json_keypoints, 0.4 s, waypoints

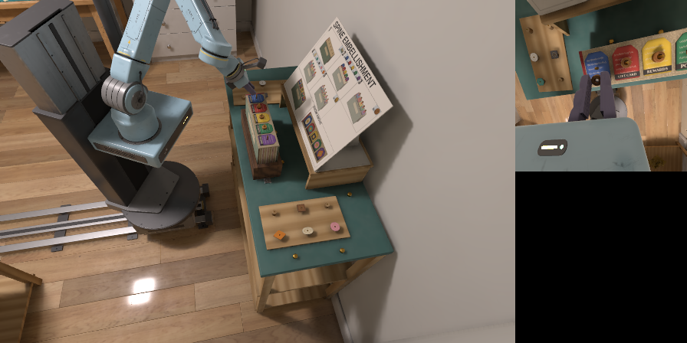R 480 129 1007, 51 27 -82, 47 -88 0, 14. Base. Camera 708 -609 1670, -14 54 -83, 95 30 4
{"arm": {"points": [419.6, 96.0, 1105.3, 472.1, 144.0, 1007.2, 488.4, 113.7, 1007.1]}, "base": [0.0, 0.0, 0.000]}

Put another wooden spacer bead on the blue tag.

{"arm": {"points": [430.4, 103.4, 1105.1, 484.0, 149.5, 1007.0, 498.2, 123.2, 1006.9]}, "base": [0.0, 0.1, 0.000]}
